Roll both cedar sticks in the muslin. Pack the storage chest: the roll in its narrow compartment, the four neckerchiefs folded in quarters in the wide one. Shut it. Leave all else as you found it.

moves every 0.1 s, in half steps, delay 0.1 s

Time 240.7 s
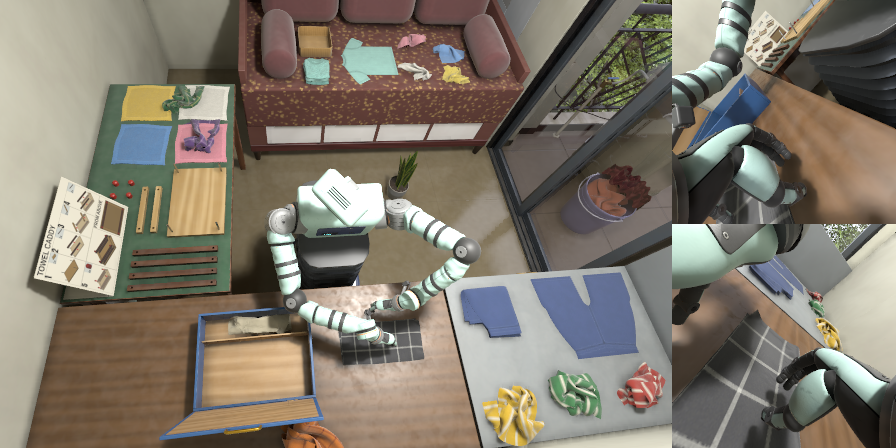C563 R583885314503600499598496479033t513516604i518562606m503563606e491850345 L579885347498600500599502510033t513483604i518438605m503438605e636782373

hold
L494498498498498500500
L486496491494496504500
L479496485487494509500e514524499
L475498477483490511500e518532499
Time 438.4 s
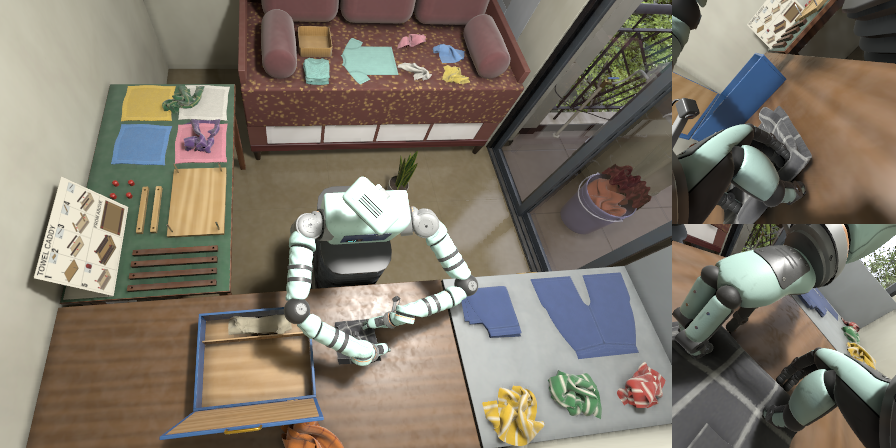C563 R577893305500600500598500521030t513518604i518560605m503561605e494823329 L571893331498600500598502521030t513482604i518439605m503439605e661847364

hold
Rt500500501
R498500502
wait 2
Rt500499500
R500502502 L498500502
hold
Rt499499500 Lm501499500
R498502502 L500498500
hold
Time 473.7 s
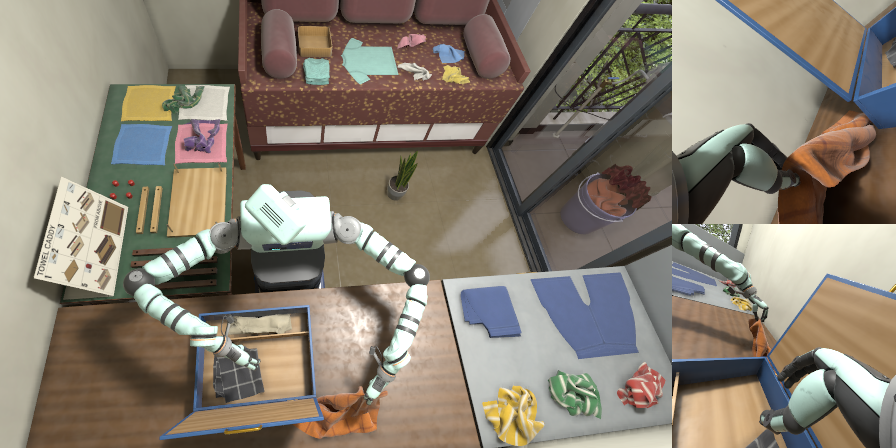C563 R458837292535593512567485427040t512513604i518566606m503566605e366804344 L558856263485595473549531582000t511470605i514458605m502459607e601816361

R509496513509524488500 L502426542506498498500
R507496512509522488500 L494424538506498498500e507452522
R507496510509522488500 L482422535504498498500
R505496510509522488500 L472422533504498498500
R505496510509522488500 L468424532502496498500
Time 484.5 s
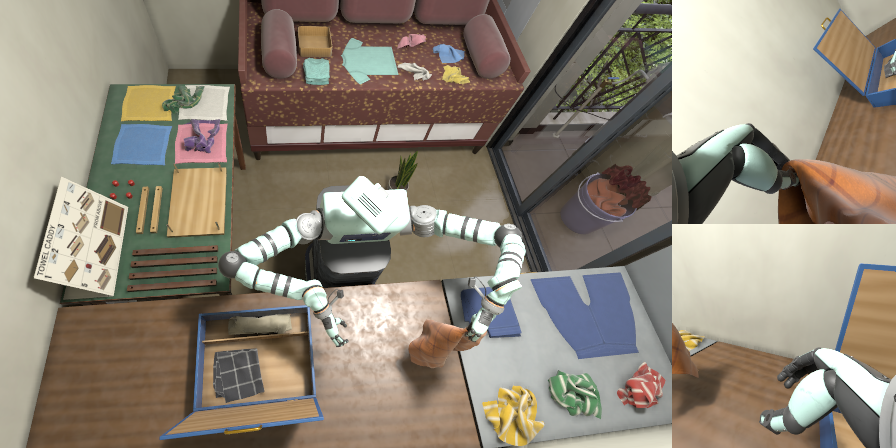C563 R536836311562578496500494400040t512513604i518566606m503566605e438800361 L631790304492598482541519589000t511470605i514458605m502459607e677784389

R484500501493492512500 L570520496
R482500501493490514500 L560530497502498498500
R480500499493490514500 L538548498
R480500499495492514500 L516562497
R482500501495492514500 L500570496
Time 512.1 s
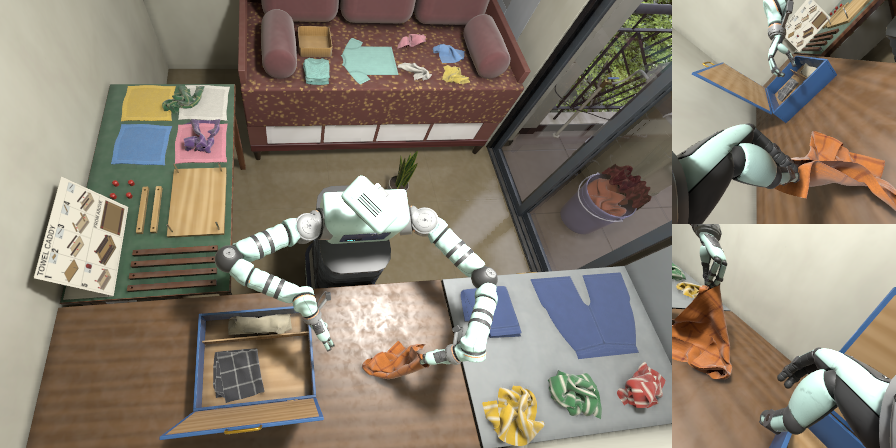C563 R525845309535594494527484405040t512513604i518566606m503566605e435801365 L609839292494600498596507527000t513467605i517461604m506459607e665813361

R518504497505510484500 L487418523500486504500
R518504497505510484500 L487418523500486504500
R520504497507510484500 L485418523500486504500
R520506497507510484500 L487416523500486504500e499452510
R520506497507512484500e513512481 L489416523498484504500
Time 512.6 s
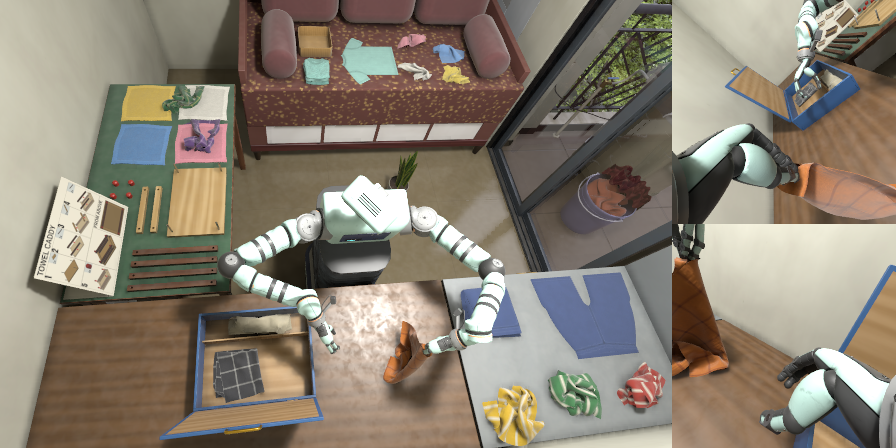C563 R530847307548588496515487402040t512513604i518566606m503566605e437805361 L605817298491599496591510540000t513467605i517461604m506459607e667801365

R522506497507512484500 L493416524498480504500
R524504497507512484500 L495416524498478504500
R524506499509512482500 L493418524498478504500
R524506497507512482500 L493416522498478504500
R524506497507512482500 L493416522498478504500
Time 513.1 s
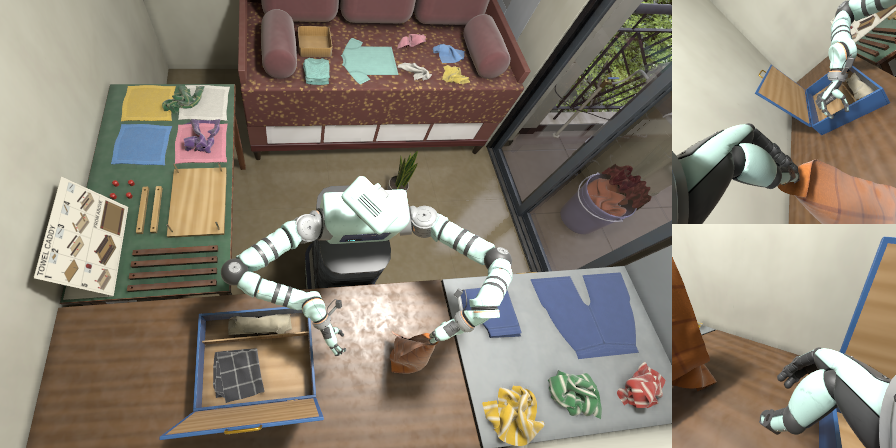C563 R537850306561579496502494400040t512513604i518566606m503566605e440810356 L603794304488599492581514557000t513467605i517461605m506459607e667789369

R524506497507512482500 L493420522498478504500
R520504499507510486500 L495430520498482502500
R516502501505508490500 L497444516498486502500
R512500501502506492500 L497460512498490502500
R508500500502504494500 L498474508498494502500
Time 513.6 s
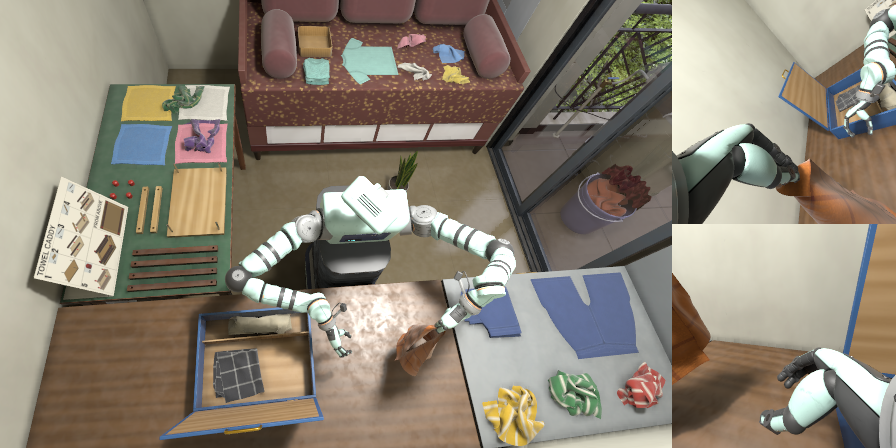C563 R542851305569572495493499400040t512513604i518566606m503566605e443814353 L601778307488599488571517569000t513466605i517461605m506459607e664781372

L498486506
L500494504500498500500
hold
hold
hold
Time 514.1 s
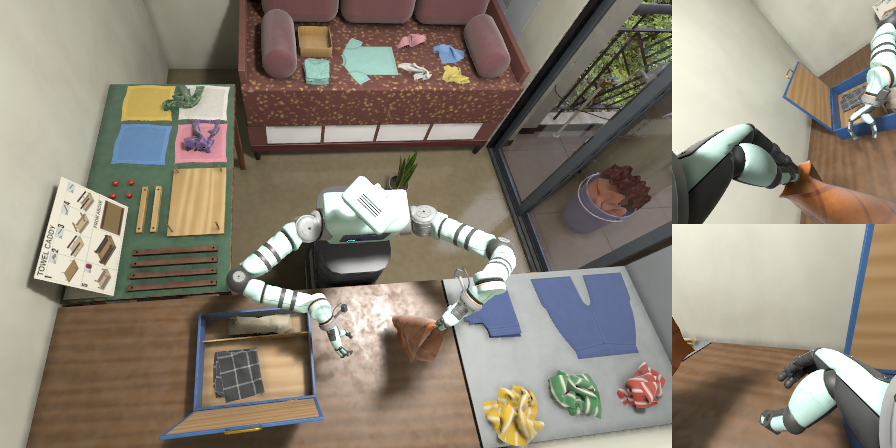C563 R543851305570571494492500400040t512513604i518566606m503566605e443815352 L601776308488598488569517570000t513467605i517461605m506459607e664779372

hold
L500498502
hold
L500498502
hold
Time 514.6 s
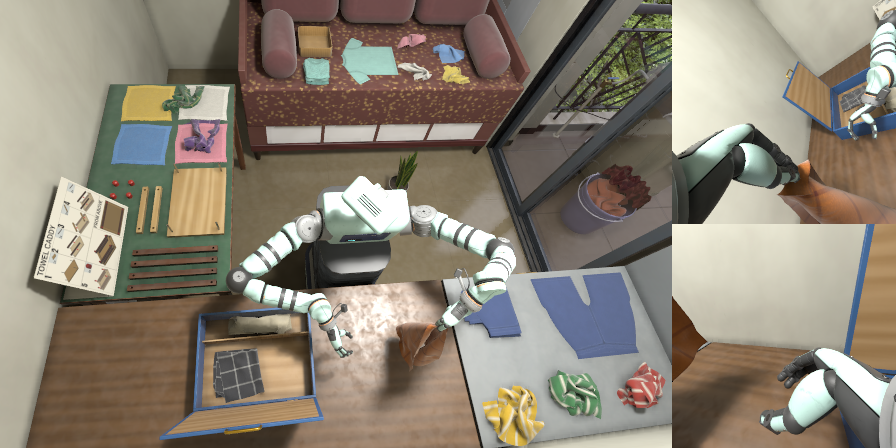C563 R543851305570571494492500400040t512513604i518566606m503566605e443815352 L601776308488598488569517570000t513467605i517461605m506459607e664779372

hold
hold
hold
hold
hold
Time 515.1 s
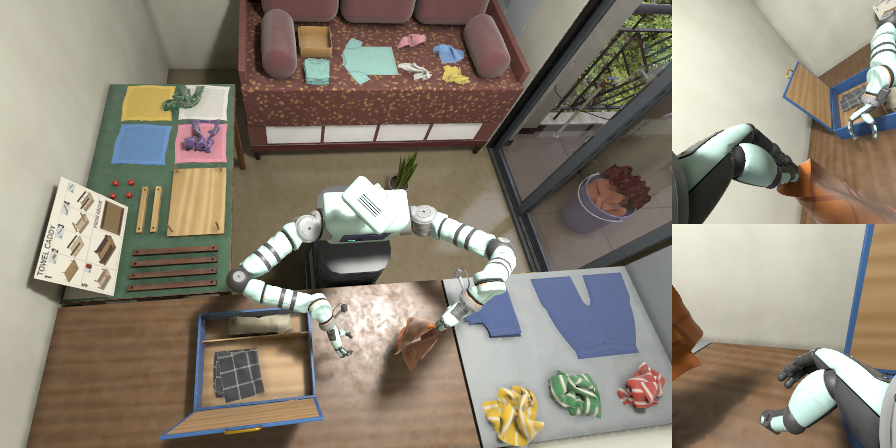C563 R543851305570571494492500400040t512513604i518566606m503566605e443815352 L601776308488598488569517570000t513467605i517461605m506459607e664779372

hold
hold
hold
hold
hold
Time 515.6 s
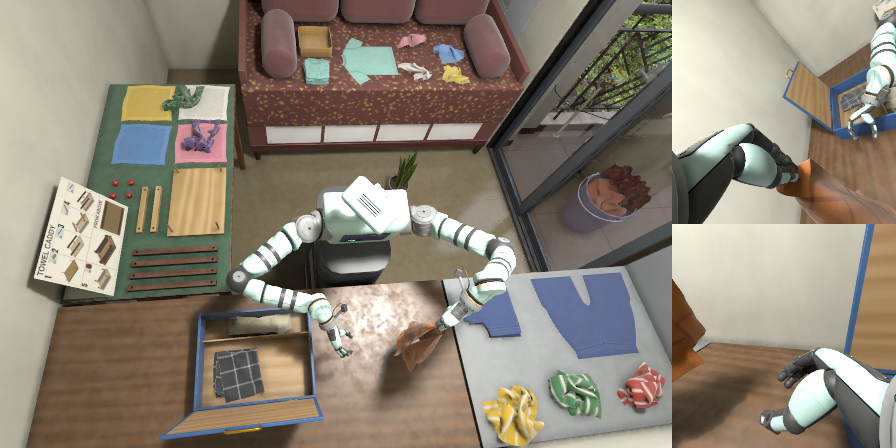C563 R543851305570571494492500400040t512513604i518566606m503566605e443815352 L601776308488598488569517570000t513467605i517461605m506459607e664779372

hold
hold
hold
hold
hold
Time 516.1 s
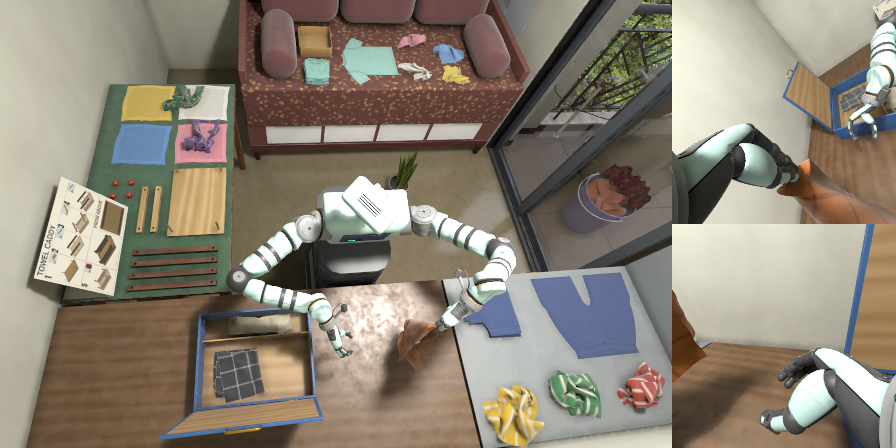C563 R543851305570571494492500400040t512513604i518566606m503566605e443815352 L601776308488598488569517570000t513467605i517461605m506459607e664779372

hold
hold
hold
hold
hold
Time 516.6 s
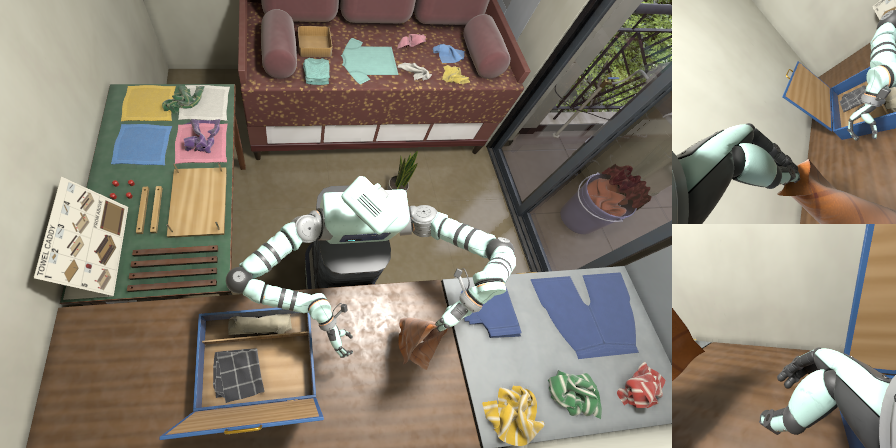C563 R543851305570571494492500400040t512513604i518566606m503566605e443815352 L601776308488598488569517570000t513467605i517461605m506459607e664779372

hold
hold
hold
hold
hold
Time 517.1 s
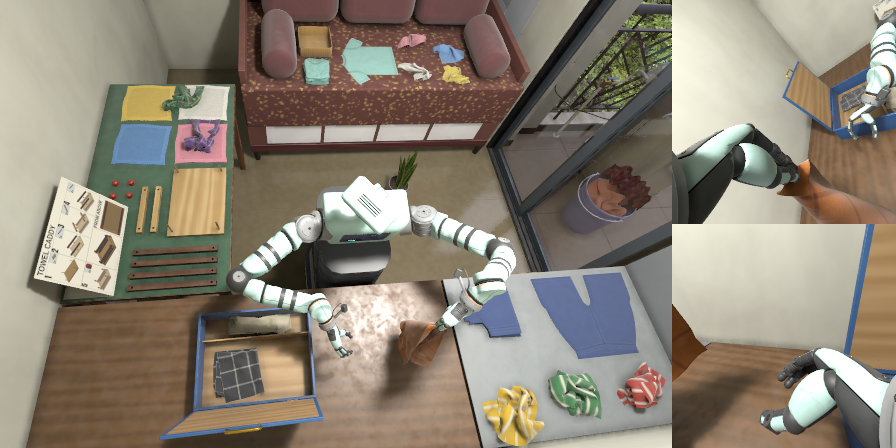C563 R543851305570571494492500400040t512513604i518566606m503566605e443815352 L601776308488598488569517570000t513467605i517461605m506459607e664779372

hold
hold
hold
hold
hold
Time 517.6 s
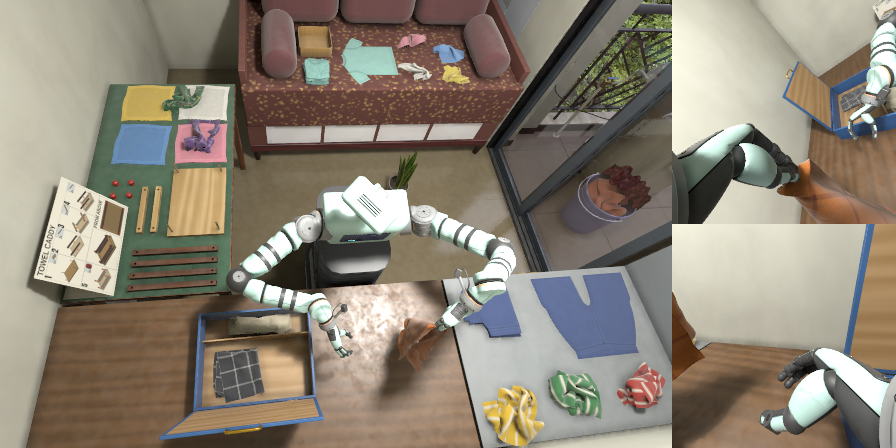C563 R543851305570571494492500400040t512513604i518566606m503566605e443815352 L601776308488598488569517570000t513467605i517461605m506459607e664779372

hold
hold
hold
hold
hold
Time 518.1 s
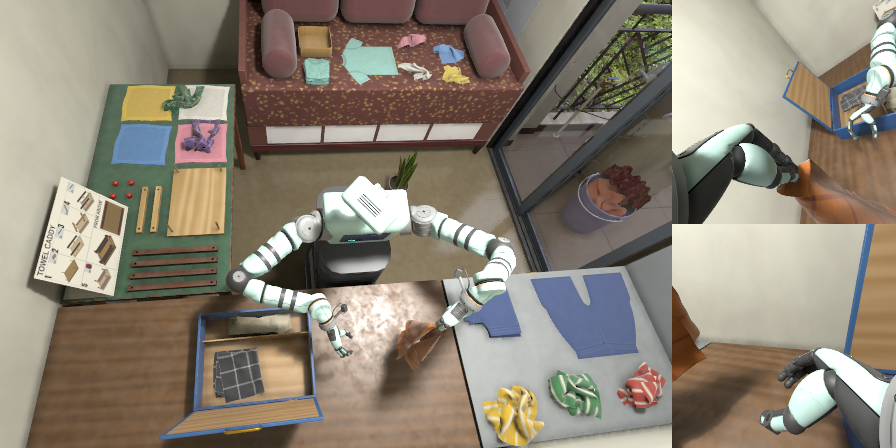C563 R543851305570571494492500400040t512513604i518566606m503566605e443815352 L601776308488598488569517570000t513467605i517461605m506459607e664779372

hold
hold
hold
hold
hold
